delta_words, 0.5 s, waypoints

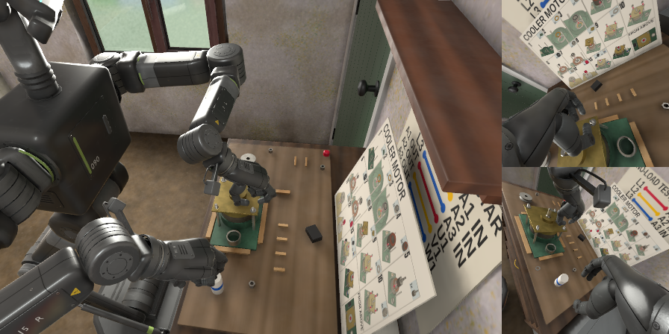R -123 580 294, -1 100 0, 89 0 45, 47, tips 15 16 124, 23 78 125, 6 78 125, -10 40 66, -21 39 60. L -14 623 499, 0 100 0, -99 0 -12, 9, tips 17 -30 106, 18 -64 108, 6 -43 74, -10 -40 66, -22 -39 59. Base. Camera 744, -2 70 71, 100 3 0

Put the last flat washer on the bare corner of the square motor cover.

R right 0 open 21t500472499i492526500m500466453r500500500l500500500 L right 0t501500500i500500500m500500500r500499499l500500500 B500500500
